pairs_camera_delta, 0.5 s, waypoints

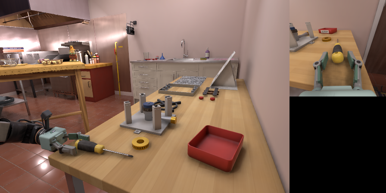R -218 159 529, 95 10 -29, -31 28 -91, 58. Base. Camera 311, -4 -96 -28

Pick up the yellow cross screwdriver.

position x=+4 y=+1 z=-1 rotation rx=+0.1 ry=-0.1 rz=+0.1 grip=-40 | base forward=+0 left=+0 turn_left=+0.0
